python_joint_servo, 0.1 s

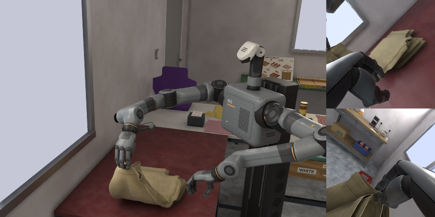R joints 79 31 -66 50 -78 43 154, 722 58 264, 13 17 -98, 63 75 22, 0, tips 15 36 124, 24 51 125, 6 52 125, -13 48 121. L joints 34 96 -61 139 74 -19 -2, 439 173 135, 9 -15 -98, -52 83 -17, 30, tips 17 -24 123, 26 -70 125, 6 -70 124, -15 -71 121. Torso joints 688. Base. Camera 1131 1182 911, -43 -85 -32, -90 44 3
right.servo_j([1.375, 0.549, -1.152, 0.878, -1.362, 0.752, 2.696])
right.gripper.move(0.000)
right.move_thumb(0.015, 0.036, 0.124)
right.move_index(0.024, 0.051, 0.125)
right.move_middle(0.006, 0.052, 0.125)
right.move_ring(-0.013, 0.048, 0.121)
left.servo_j([0.589, 1.674, -1.068, 2.428, 1.295, -0.323, -0.033])
left.gripper.move(0.030)
left.move_thumb(0.017, -0.024, 0.123)
left.move_index(0.026, -0.070, 0.125)
left.move_middle(0.006, -0.070, 0.124)
left.move_ring(-0.015, -0.071, 0.121)
torso.move(0.688)
base.move(0.000, 0.000, 0.000)

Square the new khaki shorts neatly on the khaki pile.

right.servo_j([1.389, 0.596, -1.166, 0.935, -1.373, 0.791, 2.740])
right.move_thumb(0.018, 0.055, 0.118)
right.move_index(0.023, 0.040, 0.121)
right.move_middle(0.006, 0.047, 0.123)
right.move_ring(-0.013, 0.047, 0.121)
left.servo_j([0.587, 1.675, -1.067, 2.431, 1.288, -0.323, -0.027])
left.move_thumb(0.017, -0.023, 0.123)
